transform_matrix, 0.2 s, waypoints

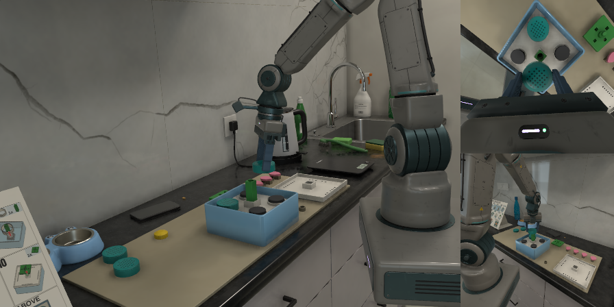R 415 -122 190, 18 7 -98, 34 -94 0, 59. Base. Camera 260 975 506, 21 -95 -25, -98 -20 -7
matrix: 0.922 0.344 0.175 0.415 0.338 -0.939 0.065 -0.122 0.187 -0.001 -0.982 0.190; gripper: 0.059
base: 0.000 0.000 0.000

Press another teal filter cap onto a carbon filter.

matrix: 0.923 0.345 0.170 0.393 0.338 -0.939 0.065 -0.138 0.182 -0.002 -0.983 0.168; gripper: 0.047
